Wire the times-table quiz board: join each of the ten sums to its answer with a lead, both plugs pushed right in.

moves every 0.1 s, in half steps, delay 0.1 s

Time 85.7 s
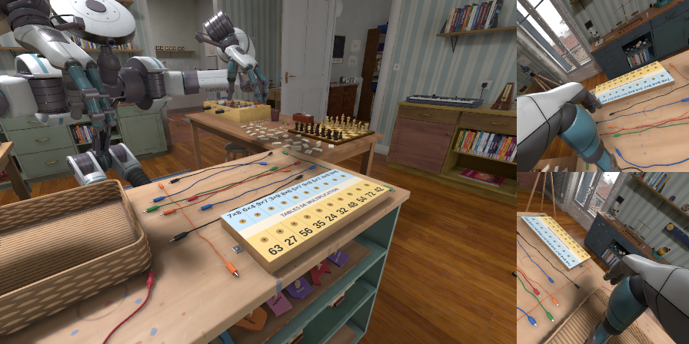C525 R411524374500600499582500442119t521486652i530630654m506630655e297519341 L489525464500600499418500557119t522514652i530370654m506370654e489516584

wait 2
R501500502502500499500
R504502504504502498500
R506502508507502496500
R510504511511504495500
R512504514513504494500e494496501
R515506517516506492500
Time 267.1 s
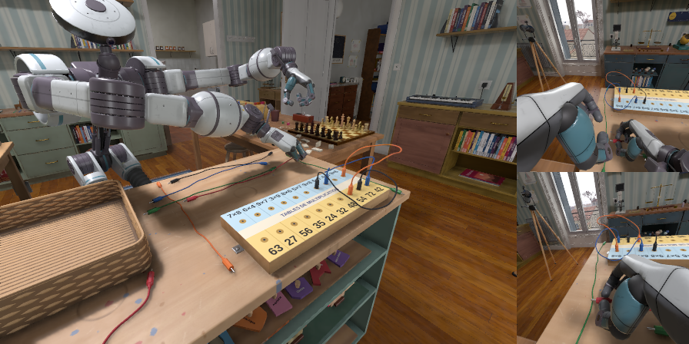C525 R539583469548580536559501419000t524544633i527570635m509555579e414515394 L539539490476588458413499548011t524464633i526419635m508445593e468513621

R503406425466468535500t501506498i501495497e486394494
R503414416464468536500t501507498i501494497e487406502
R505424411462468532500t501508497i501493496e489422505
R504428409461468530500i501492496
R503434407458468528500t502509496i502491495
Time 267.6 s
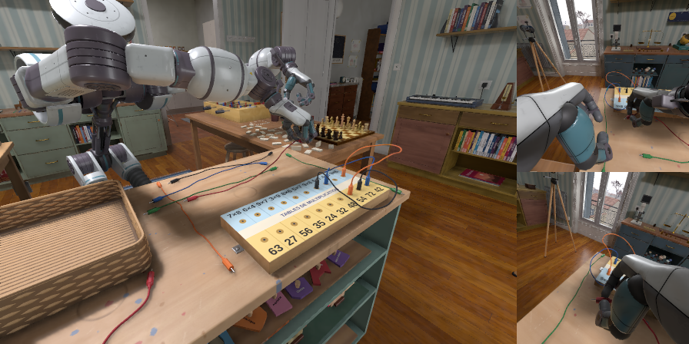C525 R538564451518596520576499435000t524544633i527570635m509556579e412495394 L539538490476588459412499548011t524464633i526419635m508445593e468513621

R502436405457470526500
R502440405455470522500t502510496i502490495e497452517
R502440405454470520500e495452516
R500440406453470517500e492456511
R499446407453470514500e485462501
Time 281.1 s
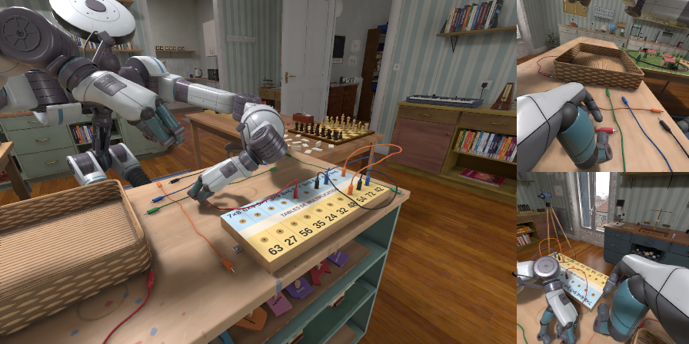C525 R453538368528588540582500442011t524536633i526581635m509554593e303506341 L457592406450576541561498579011t524464633i526419635m508445593e487544512

L487524509
L492518506
hold
hold
hold
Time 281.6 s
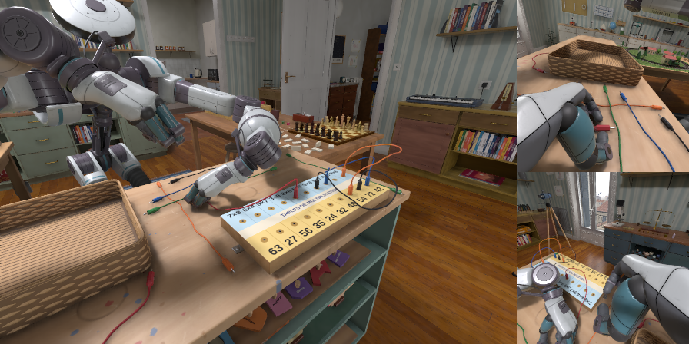C525 R453538368528588539582500442011t524536633i526581635m509554593e303506341 L455595407451577541561498579011t524464633i526420635m508445593e487546514

hold
hold
Li500502500
Lt500496500i500505500
hold
Li501505500
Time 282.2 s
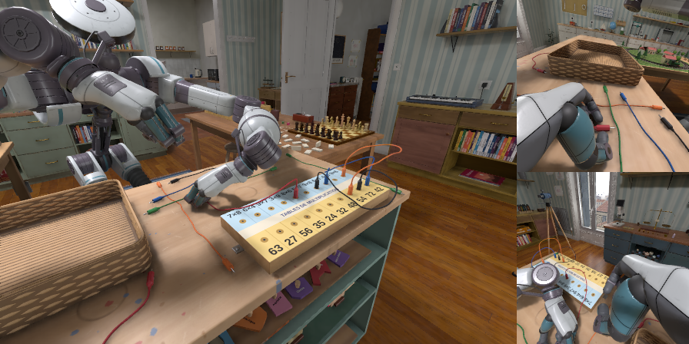C525 R453538368528588539582500442011t524536633i526581635m509554593e303506341 L455595407451577541561498579008t524463633i526422635m508445593e487546514

Lt500497500i501505500
Li501505500
Lt500497500i501505500
Lt499496500i500505500
Lt500496500i500502500
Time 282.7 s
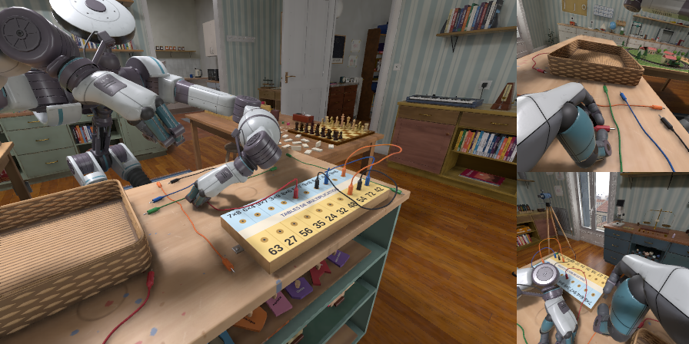C525 R453538368528588539582500442011t524536633i526581635m509554593e303506341 L455595407451577541561498579001t525459634i528429636m508445593e487546514

Lt500498499i500502499
Lt500494497i501507497m500500497
Lt501490495i502510495m500501496
Li502510495
Lt500492497i501507497m500500496
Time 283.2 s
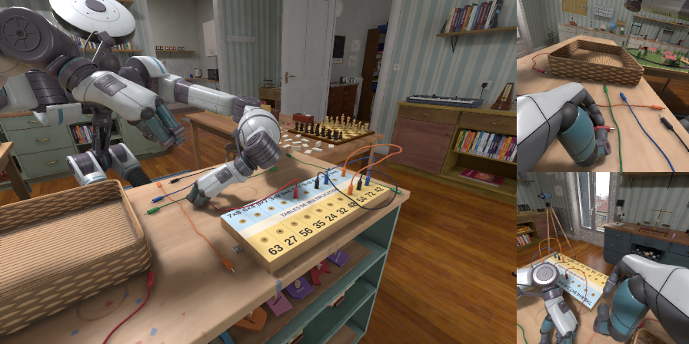C525 R453538368528588539582500442011t524536633i526581635m509554593e303506341 L455595407451577541561498579000t525457633i527431636m509446590e487546514

Lt500495498i501505498m500500496
Lm500500496
Lm500500496
Lm500500496
L504492500
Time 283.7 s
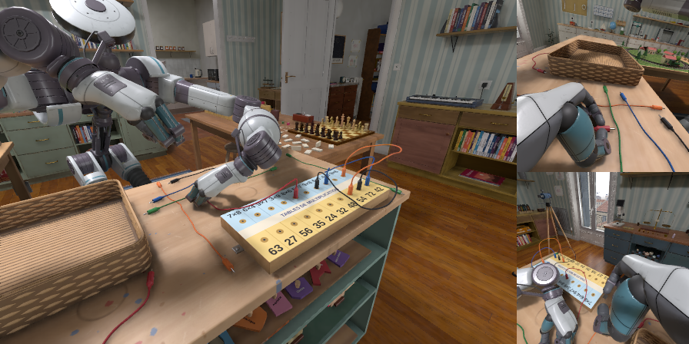C525 R453538368528588539582500442011t524536633i526581635m509554593e303506341 L455595407451577541561498579000t524457634i528431636m509446584e487546514

L511474499m500500496
L522452496499498498500e506470504
L533434495496494496500e512458510
L546416493492484488500m500498499e518444531
L556398492485472478500e524434557
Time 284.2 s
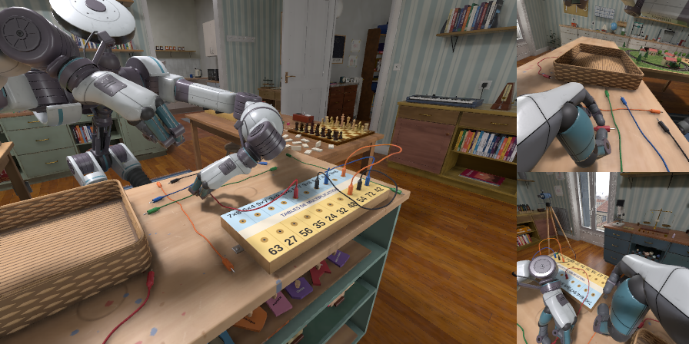C525 R453538368528588540582500442011t524536633i526581635m509554593e303506341 L460585406451578538559498581000t524457634i528431636m509446579e489538516

L565386492480464470500e527418572
L571382494480460468500e523416573
L572382491480460465500t501494497i501506497e517412565
L575386490484458463500t501492496i501507496e510412560
L580392490488458461500i501508496e504410545
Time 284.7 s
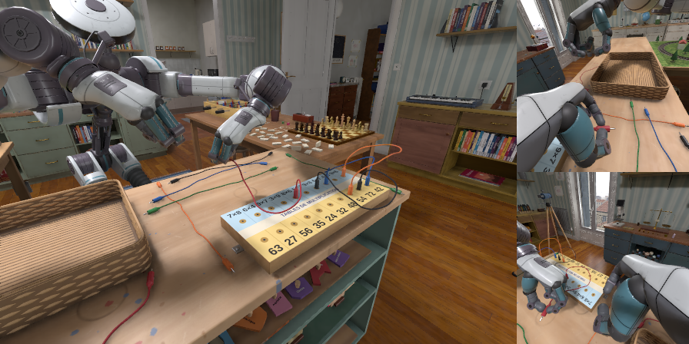C525 R453538369528588540582500442011t524536633i526581635m509554593e303506341 L478557403466593512531499595000t525457634i528431636m509444579e494517532

L586398489490458462500t501491496i501509495e499412534
L595406489492460462500t501490495i502510494e495412521
L601412488496460460500e490414512
L609424486497460459500e487420497
L614434486502458459500e485426483
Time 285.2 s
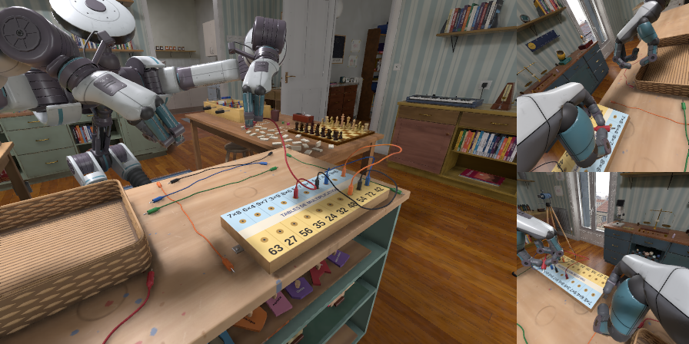C525 R453538368528588539582500442011t524536633i526581635m509554593e303506341 L502533399496600499496501600000t525457634i529431636m509444579e492496537

L620446485505458460500e483436470
L624454485506458459500e481442458
L629470485511458459500e479450444
L632476483514458460500e474454430
L631496480516458461500e473472413
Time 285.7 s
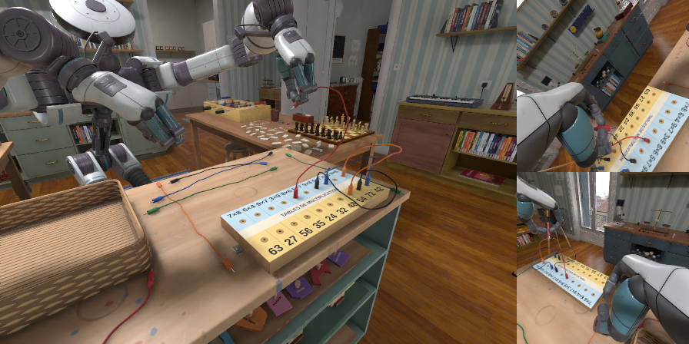C525 R453538369528588539582500442011t524536633i526581635m509554593e303505341 L534521396527596508462503592000t525457634i529431636m509444579e488482525

L629524476518458460500e473494391
L606564470521456461500e468512377
L569604468524456463500
L527632469527456464500
L497644470530456465500e452574359
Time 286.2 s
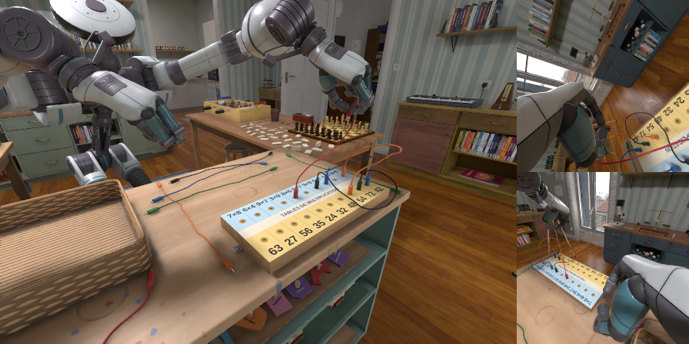C525 R453538368528588539582500442011t524536633i526581635m509554593e303506341 L560533392545581537432504573000t525457634i529431636m509444579e480487496

L480644474528460471500e443582367
L475642477522472478500e449590389
L479632484513484487500e465588426
L483614488e480572456
L489590496e491554478
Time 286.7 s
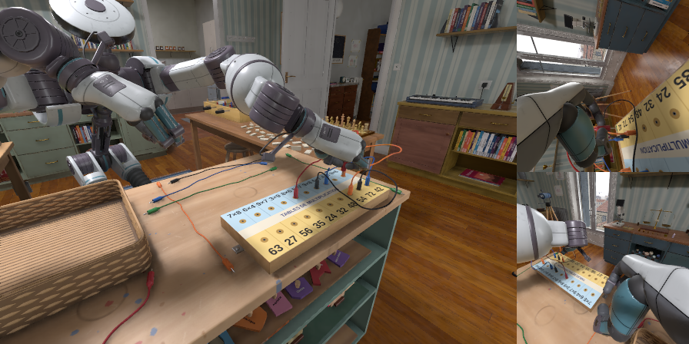C525 R453538368528588540582500442011t524536633i526581635m509554593e303505341 L556565387546565561417507555000t525457634i529431636m509444579e470507473

L492570497502500499500t500493497i500507496m500500499e494542487
L504542503t500495498i499505498e497524495
L512522510
L521504516
L523498520
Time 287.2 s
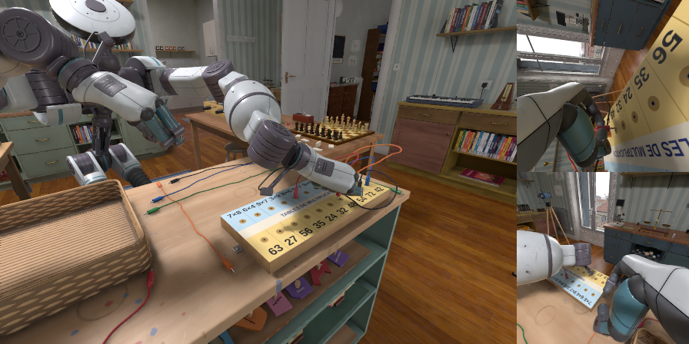C525 R453538368528588540582500442011t524536633i526581635m509554593e303506341 L557578388546564562416507554000t525457634i527431636m509444578e469513473

L519500515
L511500508
hold
hold
hold
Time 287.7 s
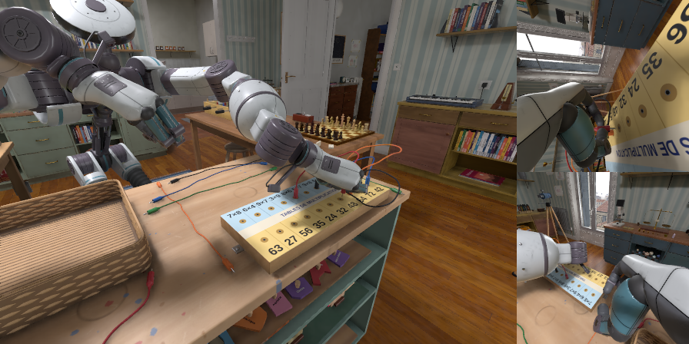C525 R453538368528588540582500442011t524536633i526581635m509554593e303506341 L560578390546564562416507555000t525457634i527431636m509444578e471513474

hold
hold
L496502500496500497500
L491506500495500494500
L491508500496500491500
L493510499496500493500
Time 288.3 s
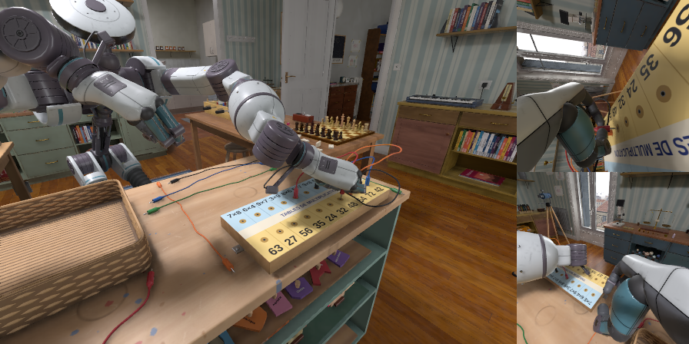C525 R453538368528588540582500442011t524536633i526581635m509554593e303506341 L558579390548564560417512554000t525457634i527431636m509444578e472513476

L496510497e504516503
L496510497e504520503
Le503516501
L497504499i501506496
Lt501493497i502507496
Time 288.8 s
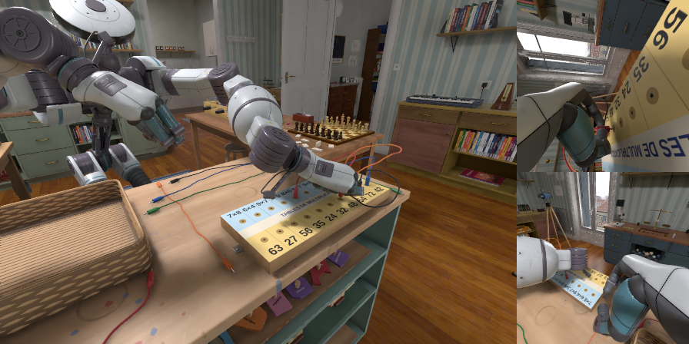C525 R453538368528588539582500442011t524536633i526581635m509554593e303506341 L558580390549564560417514554000t525457634i527431636m509444578e472515476

Lt501492496i502508495
Lt501491496
L500502500i501510495
Lt501490495i501510494
hold
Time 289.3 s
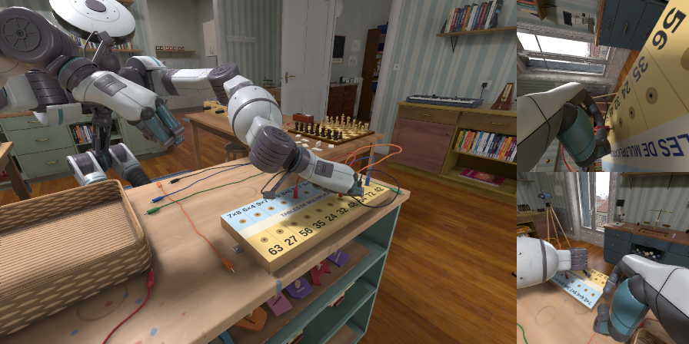C525 R453538368528588539582500442011t524536633i526581635m509554593e303506341 L558580390549564560417513554000t524457634i527431636m509444578e472515476

hold
L500506500
L501512502
L501516502
L503518501
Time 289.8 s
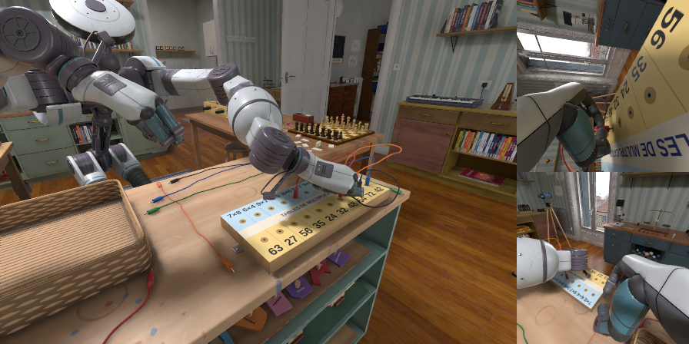C525 R452538369528588539582500442011t524536633i526581635m509554593e303506341 L558581390549563560417514554000t524457633i527431636m509444578e472516476

L502516499
hold
hold
R502502499
hold
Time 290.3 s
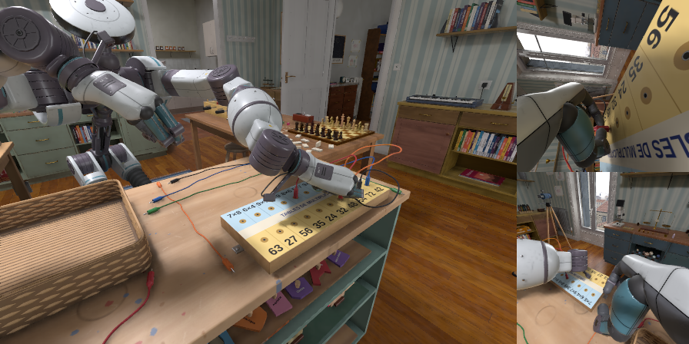C525 R452538369528588539582500442011t524536633i526581635m509554593e303506341 L558582390549563559417514554000t524457633i527431636m509444578e472517476

hold
hold
hold
hold
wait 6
L501504502t501495498i501505497
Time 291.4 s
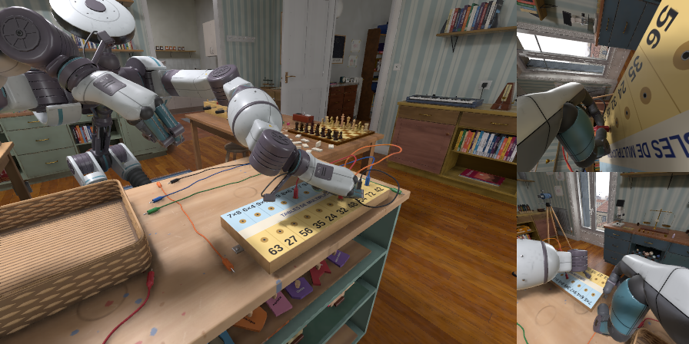C525 R452538369528588539582500442011t524536633i526581635m509554593e303506341 L558582390549563559417514554000t524457633i527431636m509444578e472517476

L501496502t499500500i500501500
L502490504t500501500i500499500
L504482507
L504476509t500501500i500499500
L504474509t500501500i500498500
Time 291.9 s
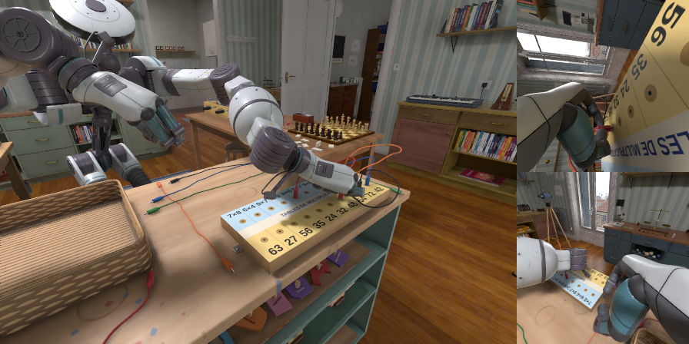C525 R453538368528588540582500442011t524536633i526581635m509554593e303506341 L558579391549563560417513554001t524458634i527429636m509444578e473515478

L503482505t499505500i499496500
Lt499504499i499495499m500501502
Lt500502500m500501507
Lt501498500m500500508
Li500499500m500500507
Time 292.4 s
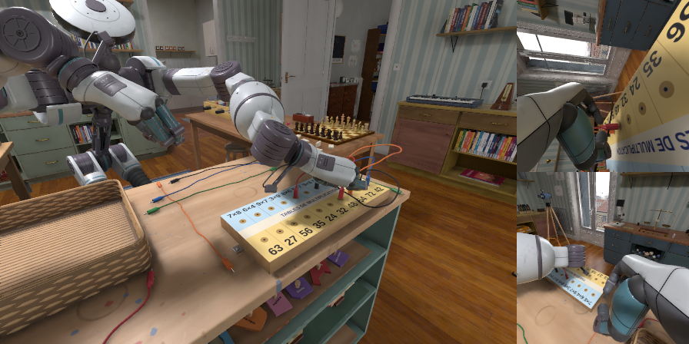C525 R453538368528588540582500442011t524536633i526581635m509554593e303506341 L559577392549563560417513554006t524461633i526424635m509445584e474514479

Lm500500507
Lm500501506
Lm500501506
Lt500497500i500504500
L500502500t500495500i501505500
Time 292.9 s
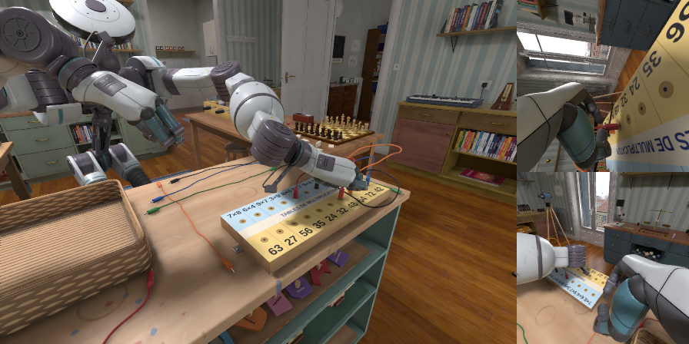C525 R453538368528588539582500442011t524536633i526581635m509554593e303506341 L559577392549563560417513554004t524459633i526424635m509446593e474514479

hold
Lt500496500i501505500
Lt500502500i500505500
Lt500502500i500505500
Lt500498498i500502498m500500499
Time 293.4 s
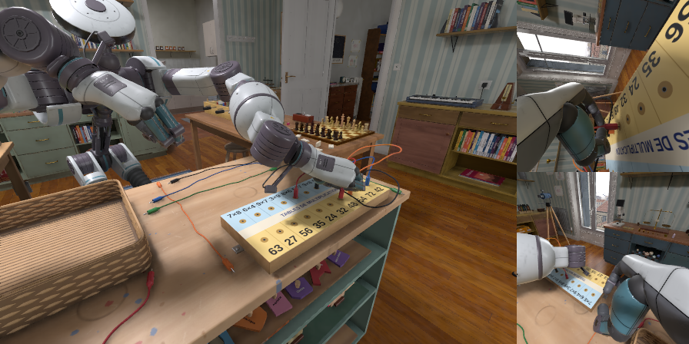C525 R453538368528588539582500442011t524536633i526581635m509554593e303506341 L559577392549563560417513554000t524457633i527432636m509446593e474514479

Lt501492497i501505497m500500496
Lt501493497i501504497
Lt501493497i501505497m500500496
Lt501492497i501506497m500500496
L502502499m500500496
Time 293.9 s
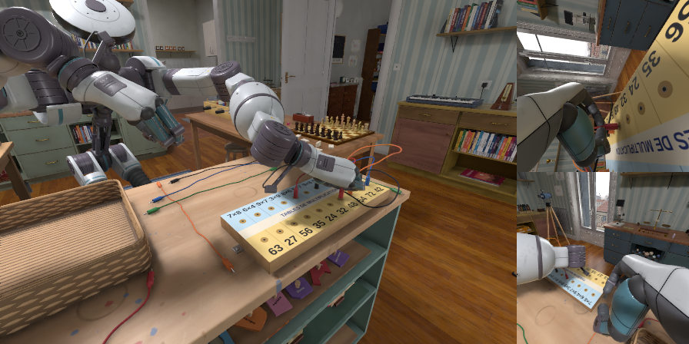C525 R453538368528588539582500442011t524536633i526581635m509554593e303506341 L559577392549563560417513554000t524455633i527432635m509446588e474514479

L502504499m500500496
L500506500t501491496i501507497m500500496
L500512500i502508496m500500496
L501518502t502489495i502509495m500500496
L501522502t503488494i502511494m500500496
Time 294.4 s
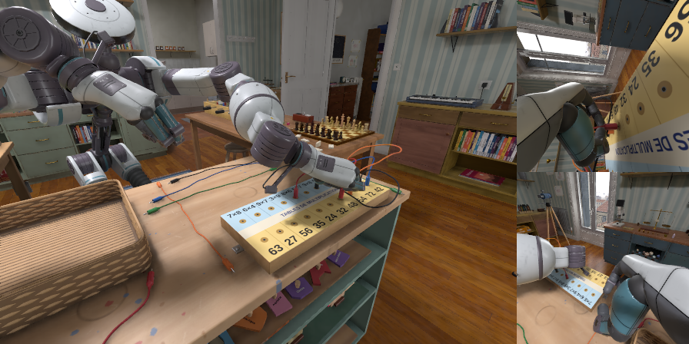C525 R452538369528588539582500442011t524536633i526581635m509554593e303506341 L559578392549563559417514554000t522454633i528432635m509446582e474514478

L501528502t504487494i502512494m500499497
L502530499t504485492i502513493
Lm500499499
Lt504486493
hold
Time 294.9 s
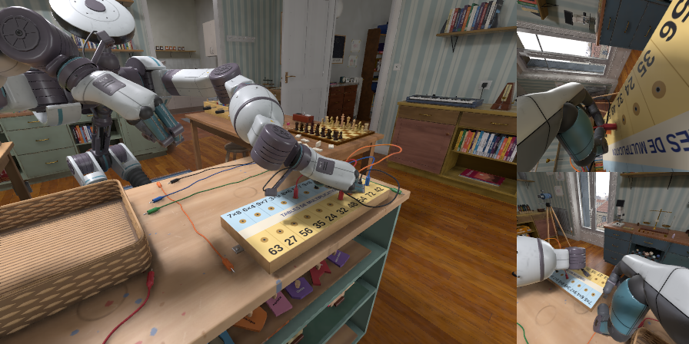C525 R452538369528588539582500442011t524536633i526581635m509554593e303506341 L559579392549564559417514554000t521453633i528432634m509444579e474516478

hold
L501514502t504487493i502512494
L500510500t504493496i501506497m500501504
L500504500t503504499i499495500m500502509e498492496
L500500500t502510501i498488501m500500510
Lt502511501i498487502m500499509
L499498498t501509502i498490502m500500503
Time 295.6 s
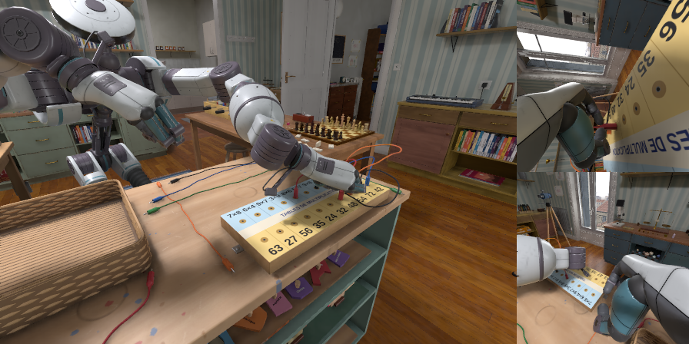C525 R453538368528588539582500442011t524536633i526581635m509554593e303506341 L559579391549564559417513554007t524461633i526422635m509445589e474514478

L494484492t501503500i500497500m500500504
L488466484
L487442482i500501500
L488422488498498501500
L486400507488490508500e507438519
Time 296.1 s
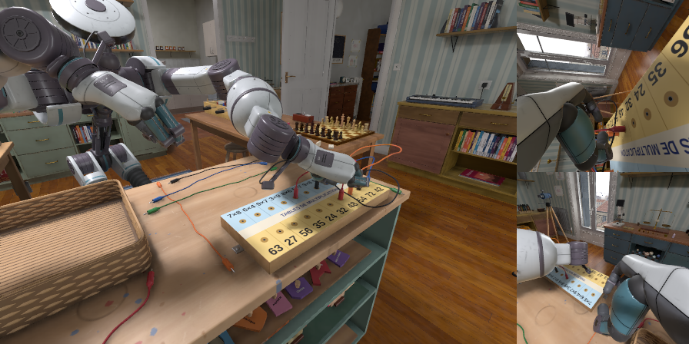C525 R453538368528588540582500442011t524536633i526581635m509554593e303506341 L556569388549564559417514554011t525464633i526419635m509445593e473510477

L478392531478482515500e521428547
L460412569468474520500e544428590
L442444600461468524500e560442626
L432476619456464524500e566464651
L429490622455464522500e558484657
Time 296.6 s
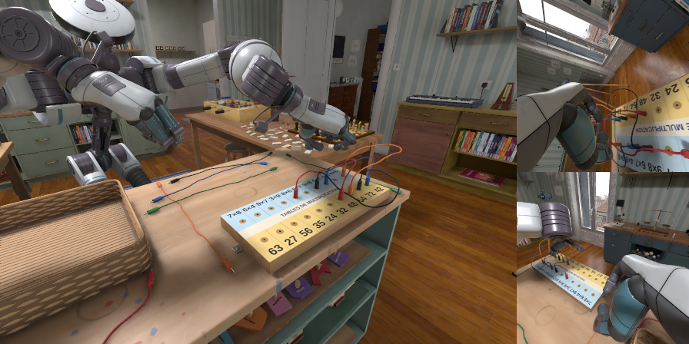C525 R452538369528588540582500442011t524536633i526581635m509554593e303506341 L544552405526585546406512532011t525464633i526420635m509445593e484494501

L427500623453462519500e550500663
L425508624454462516500e540516661
L423512623453462512500e530526664
L421516624452462511500e519534665
L421518624450460507500e508540661
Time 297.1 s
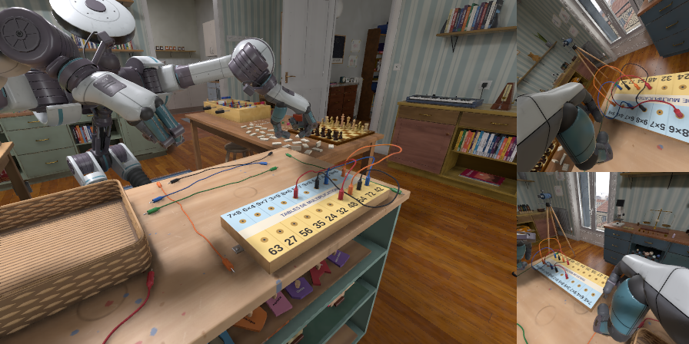C525 R453538368528588540582500442011t524536633i526581635m509554593e303506341 L525554433508599511400508498011t525464633i526420635m509445593e493498542

L424520625451460504500e497542660
L423526623453460499500e487544649
L424528620453460494500e478546645
L424544618454460492500e471550635
L429556613454460489500e466554626
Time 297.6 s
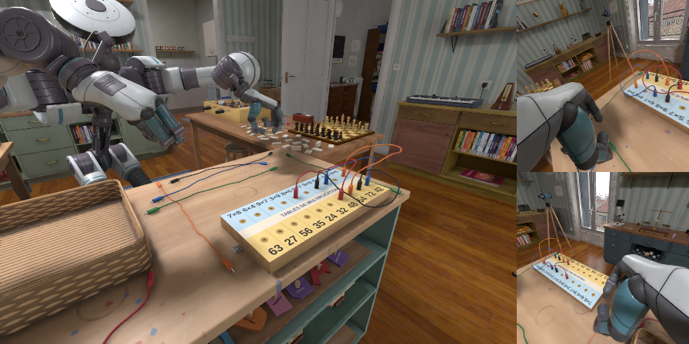C525 R452538369528588540582500442011t524536633i526581635m509554593e303506341 L506560462514595472407503463011t525464633i526420635m509445593e490509580

L439574602454460485500e466560602
L451592585458462483500e471568577
L475598553465468484500e483564538
L492594524476478487500e494554505
L504578503488488495500
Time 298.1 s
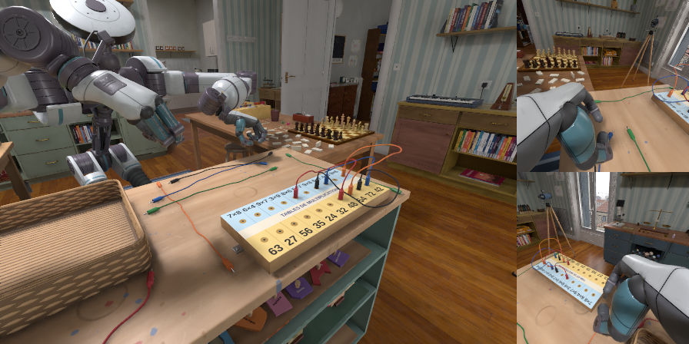C525 R452538369528588539582500442011t524536633i526581635m509554593e303506341 L498579478538578450422498438011t525464633i526420635m509445593e484524596

L509556496
L505530497500498500500
L502512499
L500500500
hold
